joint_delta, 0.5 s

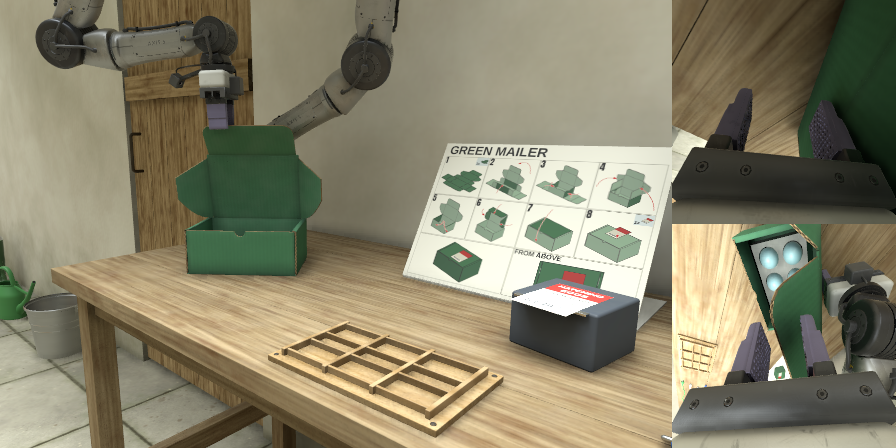R joints -15 42 -95 136 -19 -93 -5, -65 -129 307, 0 3 -100, -99 -13 0, 34. L joints -25 -5 -88 55 -29 -62 19, -189 -94 84, 0 0 -100, 99 13 0, 60. Torso joints 712. Base. Camera 938 347 291, -96 -22 -18, -22 97 0

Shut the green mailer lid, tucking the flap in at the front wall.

R499543502534497491498500 L481583499602488480498460 B500500500
